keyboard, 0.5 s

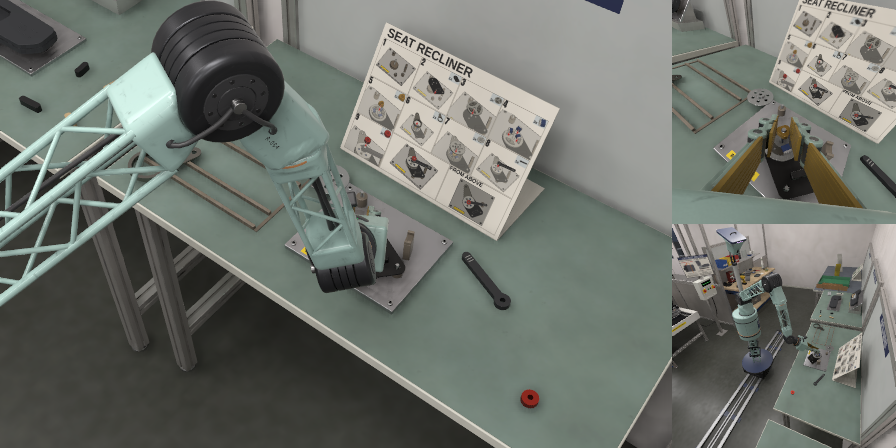R 52 1254 1070, 10 60 80, 99 0 -13, 24. Base. Camera 2242, 0 77 64, 100 0 0

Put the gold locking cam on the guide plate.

> a1 f10 x10
